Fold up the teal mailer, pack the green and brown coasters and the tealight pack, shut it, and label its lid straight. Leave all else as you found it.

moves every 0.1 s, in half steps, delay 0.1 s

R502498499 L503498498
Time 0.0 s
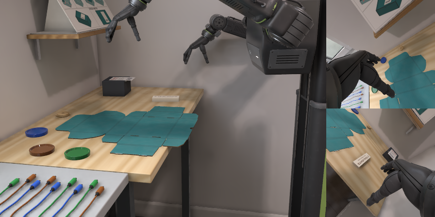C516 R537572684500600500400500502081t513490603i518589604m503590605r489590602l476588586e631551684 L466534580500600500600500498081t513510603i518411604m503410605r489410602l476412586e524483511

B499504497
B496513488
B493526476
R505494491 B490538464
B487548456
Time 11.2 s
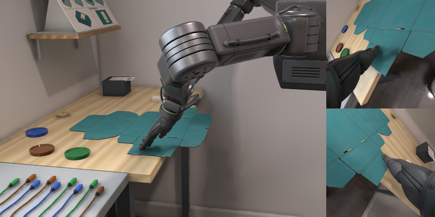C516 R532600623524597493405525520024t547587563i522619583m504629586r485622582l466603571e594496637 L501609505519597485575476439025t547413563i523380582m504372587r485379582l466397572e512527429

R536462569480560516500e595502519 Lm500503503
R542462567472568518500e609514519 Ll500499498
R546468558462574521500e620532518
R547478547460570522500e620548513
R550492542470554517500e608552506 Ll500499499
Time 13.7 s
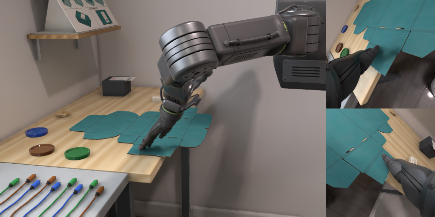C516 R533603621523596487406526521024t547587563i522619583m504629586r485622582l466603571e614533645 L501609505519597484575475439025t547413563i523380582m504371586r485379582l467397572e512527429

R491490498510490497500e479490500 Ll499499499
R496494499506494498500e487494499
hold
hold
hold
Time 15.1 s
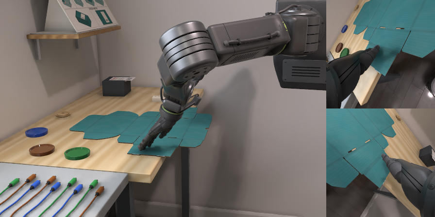C516 R531601621526597496405526515024t547587563i522619583m504629586r485622582l466603571e610531645 L501609505519597484575475439025t547413563i523380582m504371586r485379582l466396570e512526429

R494482485501494504500 L475452501507510502500m500501501
R486470467502488506500 L451476504515522508500m500499499e510486483
R479474448503478512500 L433498505520530513500m500498498e507492490
R474488437504470513500 L426504505521532515500
R472500431504464515500 L424506505521532515500
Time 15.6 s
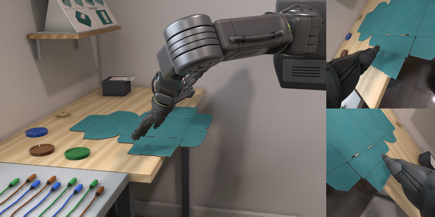C516 R530598618524597498403524510024t547587563i522619583m504629586r485622582l466603571e609530645 L496602506516598488570480432024t547413563i523380582m504372587r485379582l466396570e514523426

R468506426505462517500 L424506505523532514500
R468508424505462517500 L424506505523534514500e496508507
R468508424505464517500 L424506503523534514500e496520507
R468508424505464517500 L422506504523532516500e496532507
R470508423505464517500e452512485 L422506504523532516500e495548510
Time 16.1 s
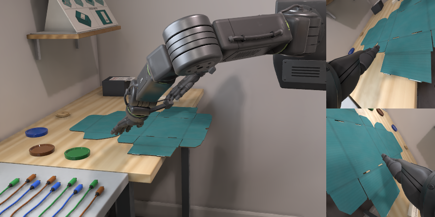C516 R521599601509599508402511481024t547587563i522619583m504629586r485622582l466603571e600533643 L476604508504600503549501413025t547413563i523380582m504371586r485379582l466396570e513524427

R469508421503462518500 L428508504523532516500
R468508424503462518500 L438516503523530516500
R468510424505464517500 L453544503518522512500
R469508430505466517500 L465568502510512507500
R481504449503476512500 L482558501
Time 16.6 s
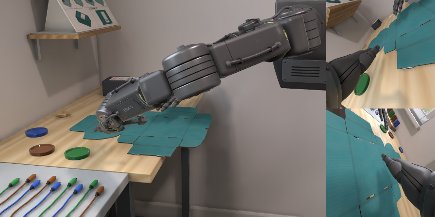C516 R514601585495599512410501457024t547587563i522619583m504629586r485622582l466603571e589537639 L462606509496598519528519406025t547413563i523380582m504371586r485379582l466396570e513538430

L494532502
hold
hold
L504498501501500502500
L502498499
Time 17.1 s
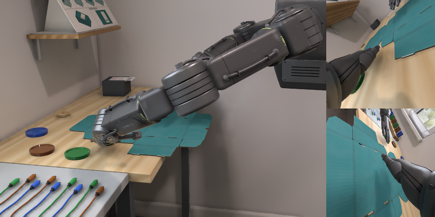C516 R510602577487598512417496445024t547587563i522619583m504629586r485622582l466603571e585539637 L458615510495597522524522406025t547413563i523380582m504371586r485379582l466396570e513545433

hold
hold
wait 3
R501500502 L504496501
hold
R502498501
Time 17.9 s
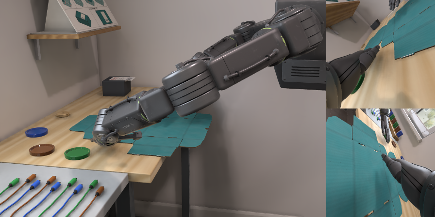C516 R510602577488598512416496445024t547587563i522619583m504629586r485622582l466603571e585539637 L458615510494597522524523406025t547413563i523380582m504371586r485379582l466396570e513545433

hold
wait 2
Rt503498501i500501499
Rt516484509i499494506m500495505r500498502
Rt518460525i497483515m500484513r501491509l502498503
Rt500436537i496478517m499470517r503482515l505493508
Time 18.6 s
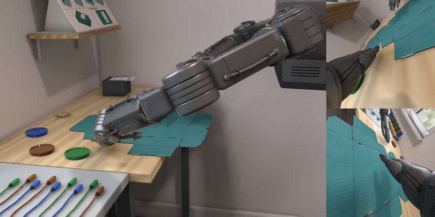C516 R510602577487598512416496445029t556580567i521616587m504626588r485621583l466603572e585539637 L458615510494597522524523406025t547413563i523380582m504371586r485379582l466396570e513545433

Rt464423534i497478514m499469514r503479515l508487513
Rt451438518i498484508r503478512l508487511
Rt464462504m500489502l505492506
Rt484483497r501491503
Rt492493498l501499501
